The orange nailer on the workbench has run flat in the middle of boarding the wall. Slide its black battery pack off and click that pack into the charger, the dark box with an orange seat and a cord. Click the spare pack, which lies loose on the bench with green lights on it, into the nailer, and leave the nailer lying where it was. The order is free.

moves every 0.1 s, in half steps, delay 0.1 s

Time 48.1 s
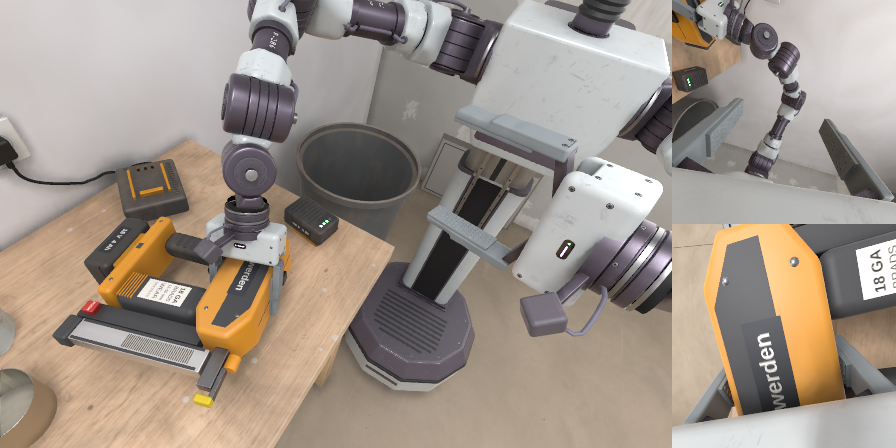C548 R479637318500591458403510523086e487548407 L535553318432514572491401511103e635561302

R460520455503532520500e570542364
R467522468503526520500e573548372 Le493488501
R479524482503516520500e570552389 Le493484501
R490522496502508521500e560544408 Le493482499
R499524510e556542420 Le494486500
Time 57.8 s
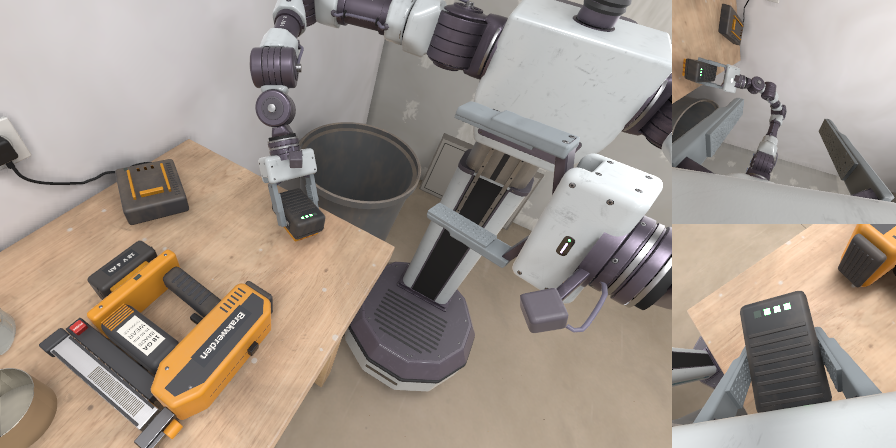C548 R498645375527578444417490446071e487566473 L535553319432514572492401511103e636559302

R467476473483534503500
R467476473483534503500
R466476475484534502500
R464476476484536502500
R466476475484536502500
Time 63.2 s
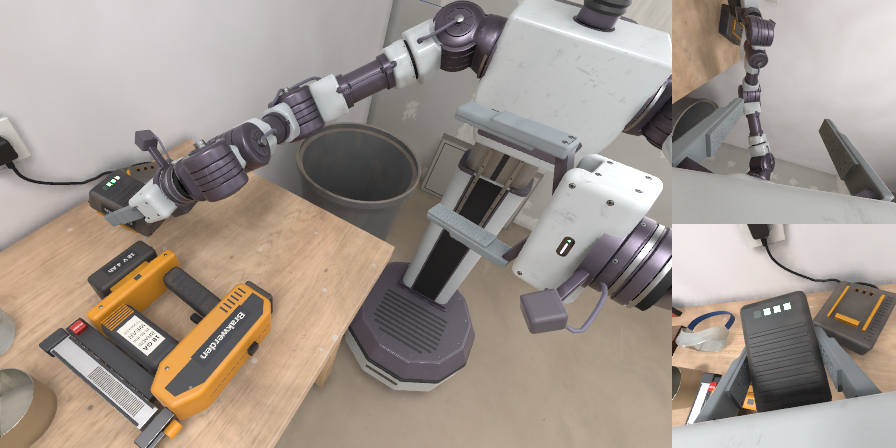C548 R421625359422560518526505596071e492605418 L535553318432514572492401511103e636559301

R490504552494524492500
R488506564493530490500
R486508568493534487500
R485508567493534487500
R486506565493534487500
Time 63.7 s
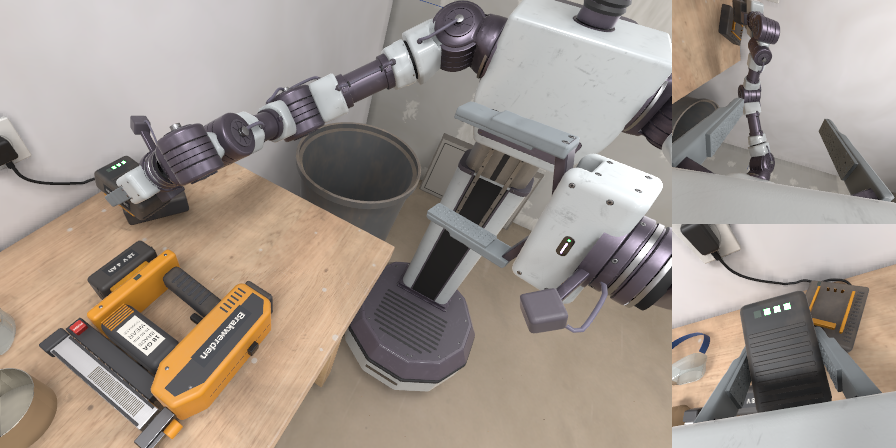C548 R417627372434568531548507587071e492605419 L535553319432514572492401511103e636559301

R488506567493536487500
R489506565493534487500
R489506565493534487500
R488506564493534487500
R489508559491532489500
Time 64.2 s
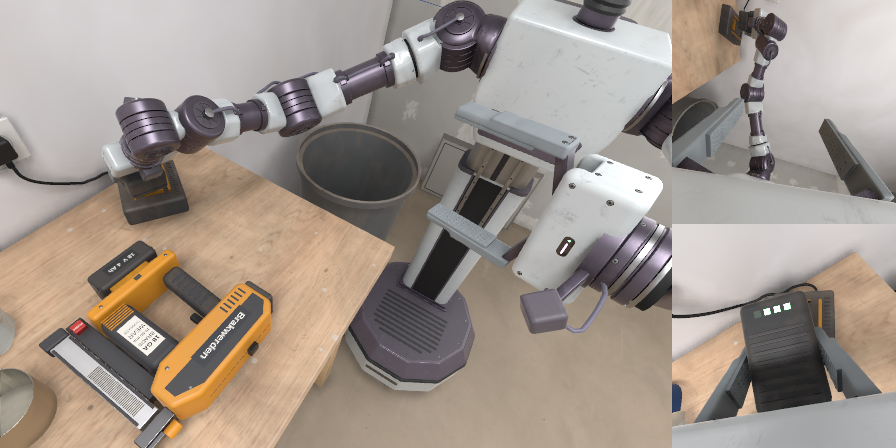C548 R412631389456578544574504567071e490600417 L535553318432514572492401511103e636559301

R492512551493526490500
R496520538496520493500
R502526524499512496500
R506524511499506499500
R506516503
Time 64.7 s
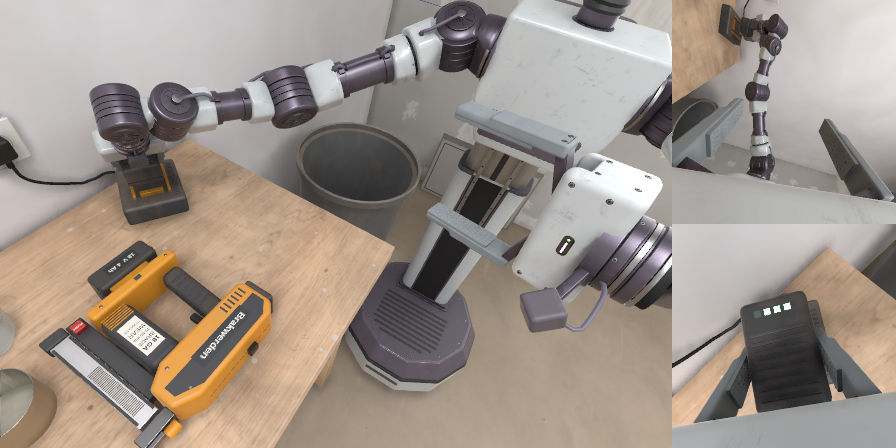C548 R408638401473584547587500549071e488594415 L535553319432514572492401511103e636559301

R507506501
hold
hold
hold
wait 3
R509492503
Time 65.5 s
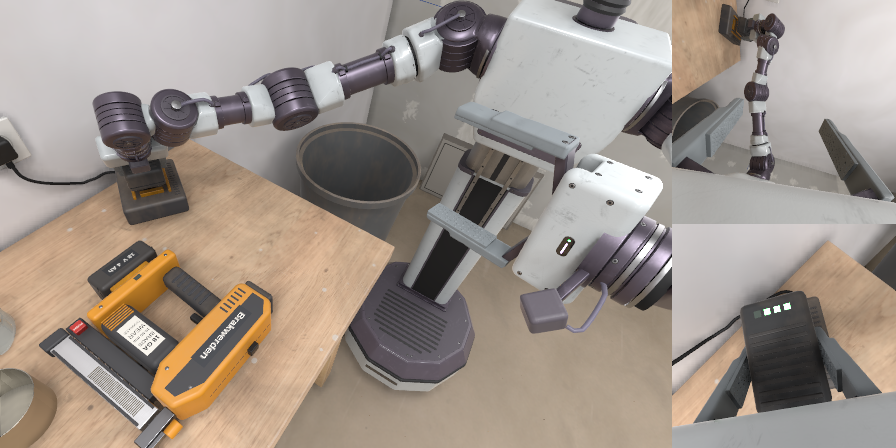C548 R408641401473584547587500549071e489595415 L535553318432514572492401511103e636559301

hold
hold
hold
R507494501
R507496504
R509500506
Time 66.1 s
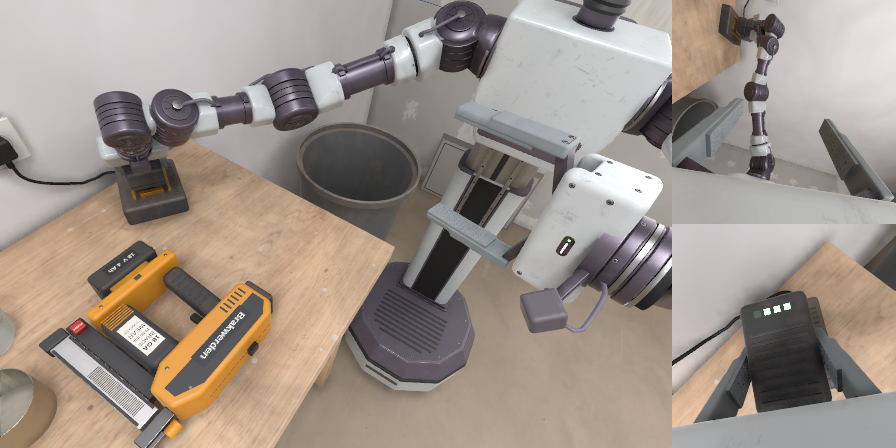C548 R409641401473584547587500549071e489595415 L535553318432514572492401511103e636559301

R507504504
R506504503
R507504501
R507504501
R507504501
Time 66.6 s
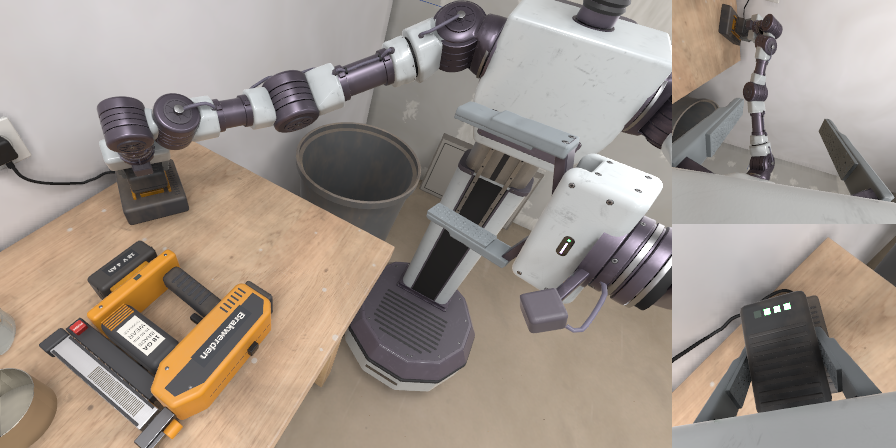C548 R409644402473584547587500549071e489596415 L535553318432514572492401511103e636559301

R507504501
R507504501
R507510501
R507514501
R507518501
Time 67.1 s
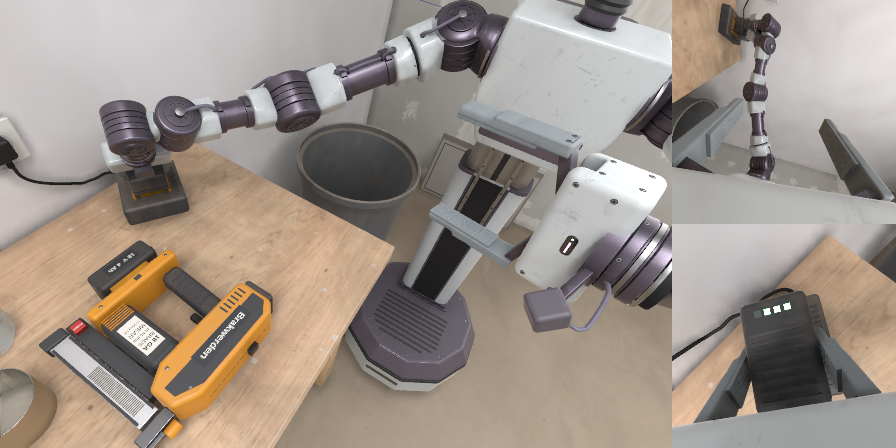C548 R409645402473584547587501549071e489596415 L535553319432514572492401511103e636559301

R506524500
R507528501
R507532501
R507538501
R500498500500500500500
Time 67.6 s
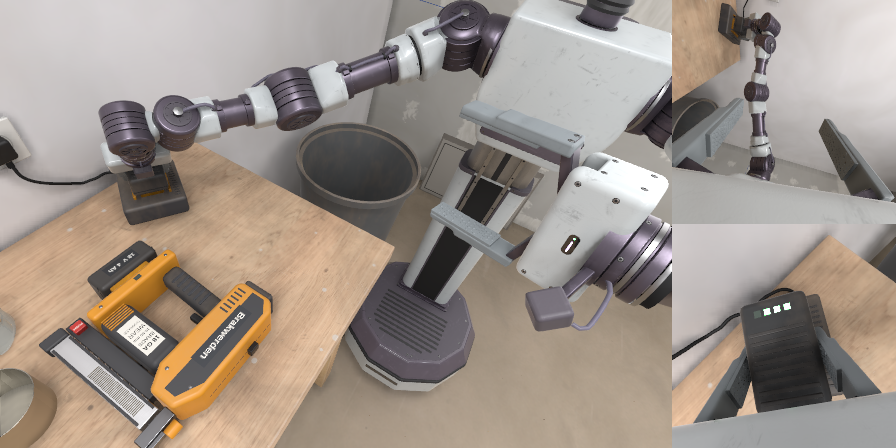C548 R409645402473584547587501549071e489595413 L536553319432514572492401511103e635559302

hold
hold
hold
R506498503
hold
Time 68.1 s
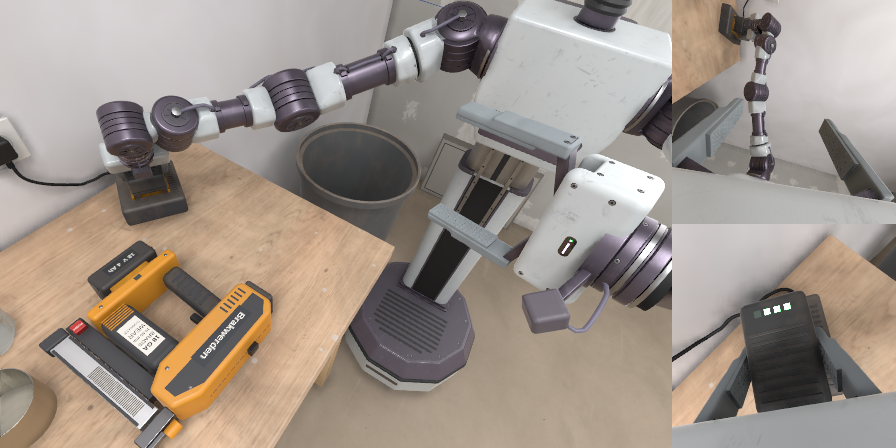C548 R408645402473584547587500549071e489595413 L535553318432514572492401511103e636559302

R506494503
L506500503
hold
hold
R507492501
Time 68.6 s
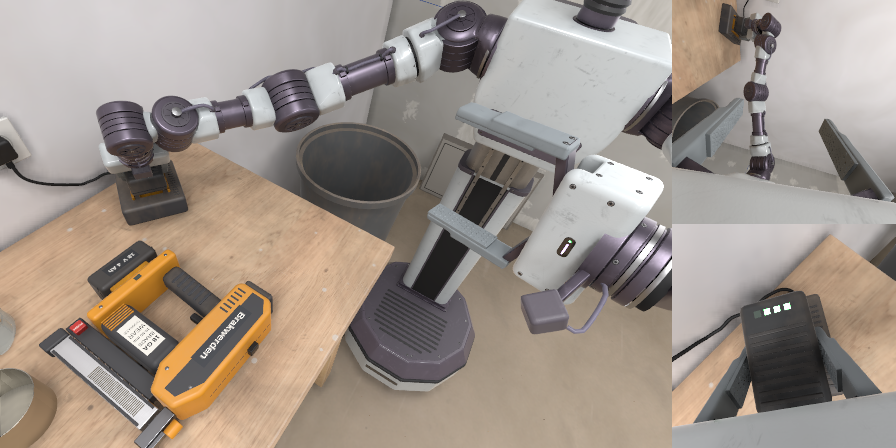C548 R408645402473584547587500549071e489595414 L535553318432514572492401511103e636559301

L504498504
hold
hold
R506496503500500500532
hold
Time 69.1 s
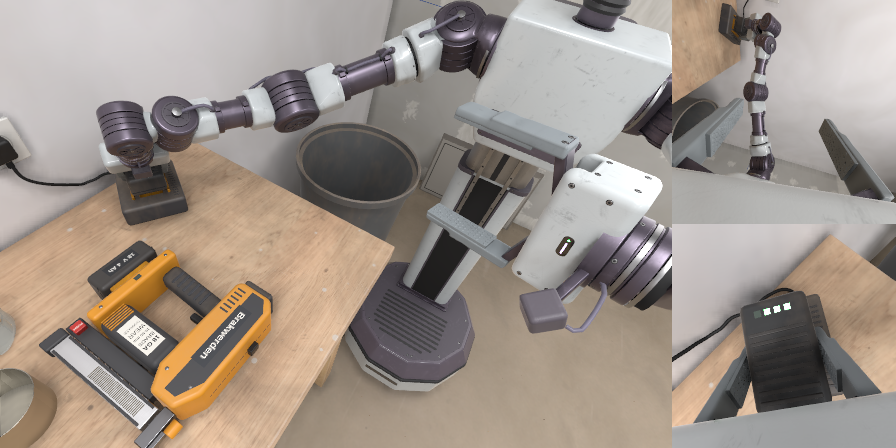C548 R408645402473584547587500549072e489596414 L535553318432514572492401511103e636559301

hold
hold
hold
hold
R507496501
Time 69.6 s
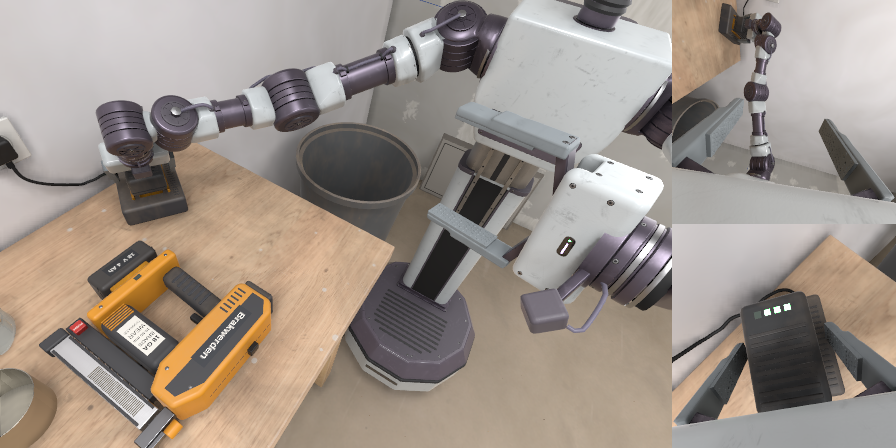C548 R408645402473584547587500549104e489595414 L535553318432514572492401511103e636559301

R507490501
R506480503
R504462501
R506444500500498500500
R508436491501494504500
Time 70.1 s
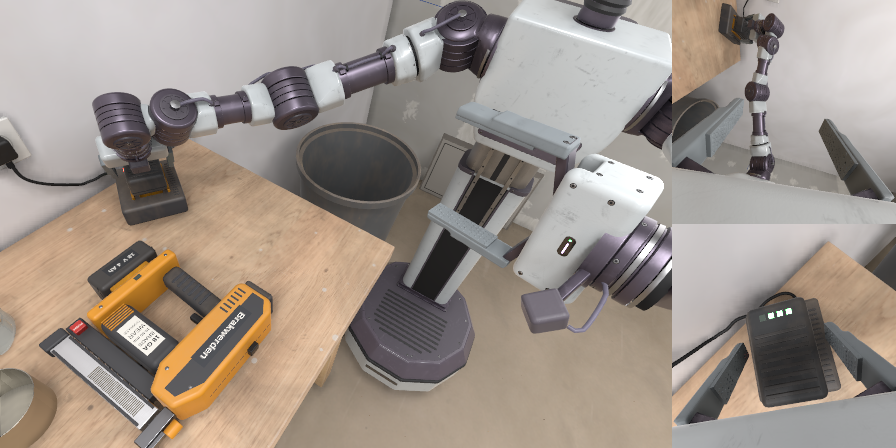C548 R408640402473584547587500549104e489594414 L535553318432514572492401511103e636559301

R513438482503488506500
R515448465506480508500
R517458452507474510500
R519466443507470513500
R521466442507468513500
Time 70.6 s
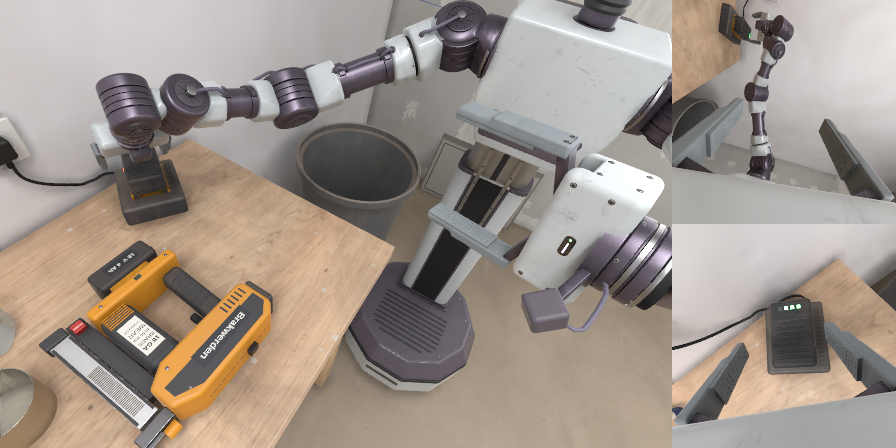C548 R410626393460580545578504563104e488596417 L535553318432514572492401511103e636559301

R521466442507466513500
R521466442507468513500
R519468443507470513500
R519470446507472513500
R515476459504478510500
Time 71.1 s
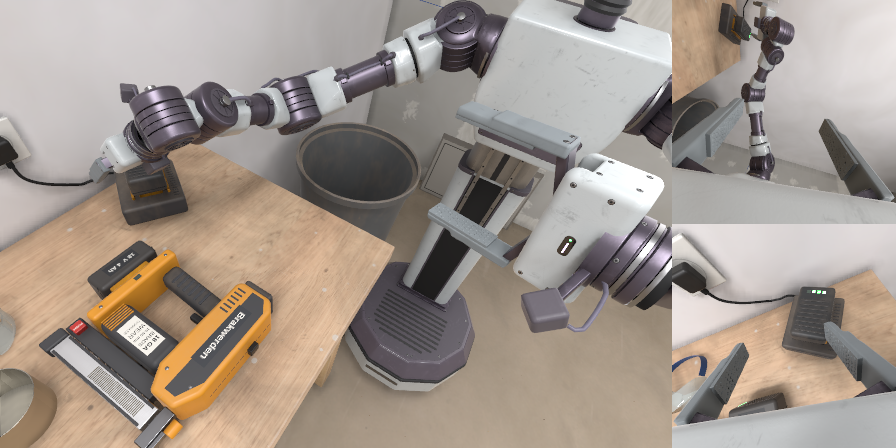C548 R415618377439571535556507583104e490600417 L535553319432514572492401511103e636559301

R511482472503484506500
R507490487
hold
hold
hold
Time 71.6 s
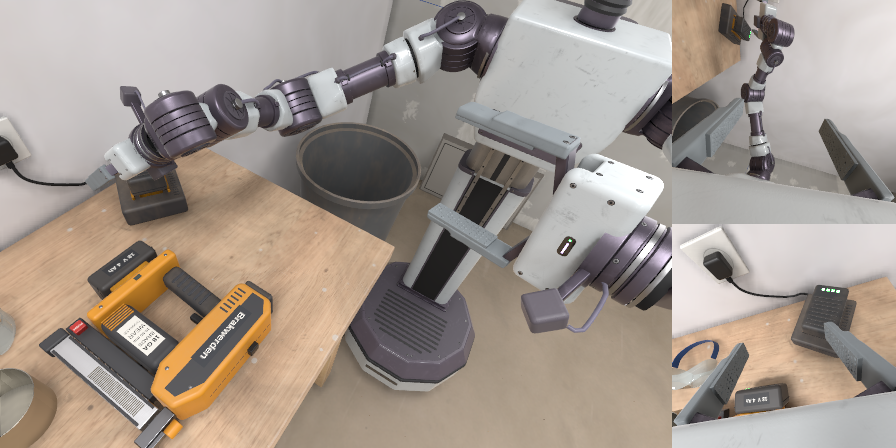C548 R417616372433568531547507588104e490600417 L535553319432514572492401511103e636559301

hold
hold
R501498501
hold
hold
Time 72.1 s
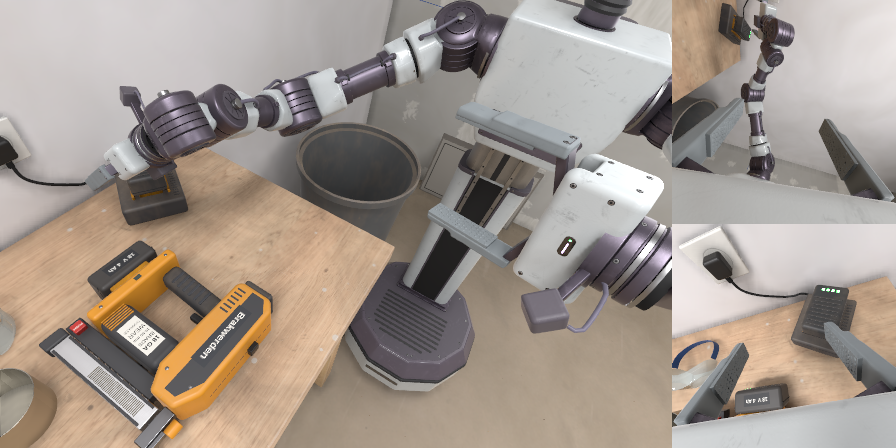C548 R416616372433568531548507588104e490600417 L535553318432514572492401511103e636559301

hold
hold
hold
hold
hold
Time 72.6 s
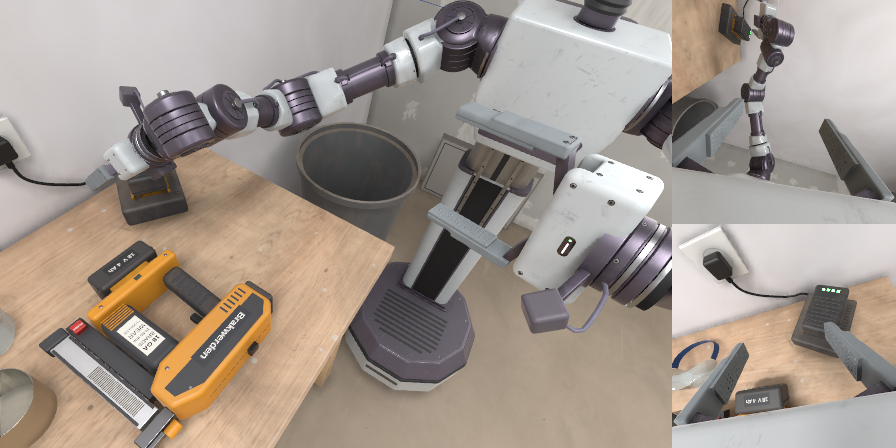C548 R416616372433568531548507588104e490600417 L535553318432514572492401511103e636559301

hold
hold
hold
hold
hold
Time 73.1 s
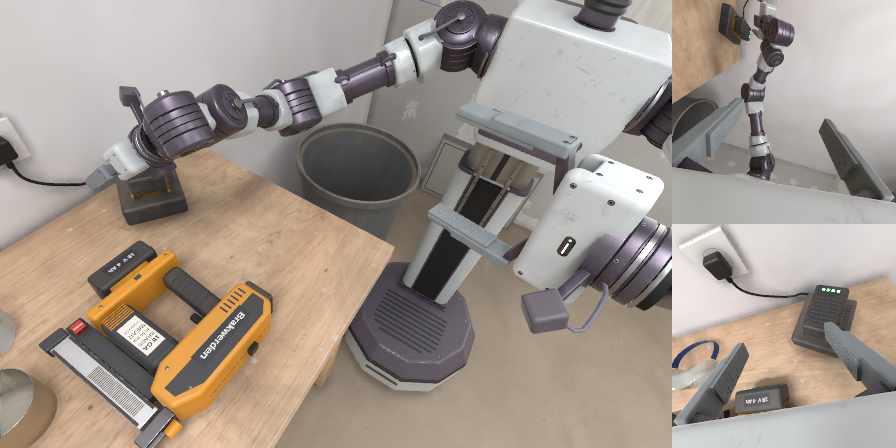C548 R416616372433568531548507588104e490600417 L535553318432514572492401511103e636559301

hold
hold
hold
hold
hold
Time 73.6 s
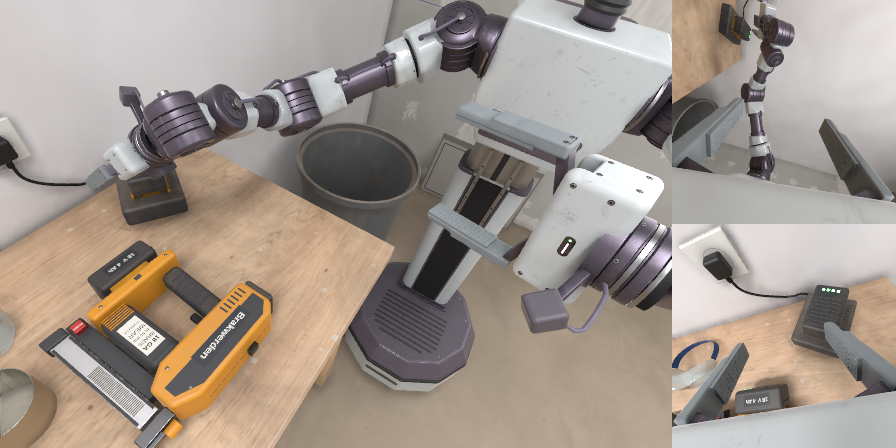C548 R416616372433568531548507588104e490600417 L535553318432514572492401511103e636559301

done
